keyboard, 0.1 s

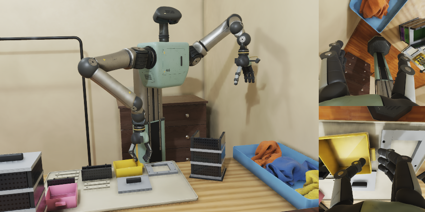R -114 531 1487, 1 100 0, 96 -1 27, 29, tips 0 -24 145, 23 22 146, 0 22 147, -23 23 147. L 475 161 1694, 0 100 0, -72 0 -69, 126, tips 0 76 145, 23 -74 147, 0 -74 147, -23 -74 147. Base. Camera 607, -1 17 99, 100 3 0

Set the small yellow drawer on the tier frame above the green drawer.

R> d1
